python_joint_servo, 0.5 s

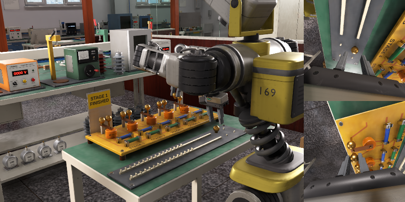R joints 78 34 -71 57 88 -90 111, 578 -237 107, -1 24 -97, -100 -2 0, 24. L joints 93 -12 -106 92 -92 59 16, 293 -183 57, 0 -24 -97, 100 1 0, 38. Torso joints 390. Base. Camera -460 820 483, 73 -63 -27, -66 -75 -3
right.servo_j([1.369, 0.589, -1.240, 0.995, 1.539, -1.578, 1.932])
right.gripper.move(0.024)
left.servo_j([1.618, -0.215, -1.859, 1.602, -1.601, 1.035, 0.272])
left.gripper.move(0.038)
torso.move(0.390)
base.move(0.000, 0.000, 0.000)

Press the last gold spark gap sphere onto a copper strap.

right.servo_j([1.344, 0.583, -1.241, 0.985, 1.529, -1.553, 1.922])
right.gripper.move(0.000)
left.servo_j([1.563, -0.231, -1.914, 1.571, -1.649, 0.993, 0.277])
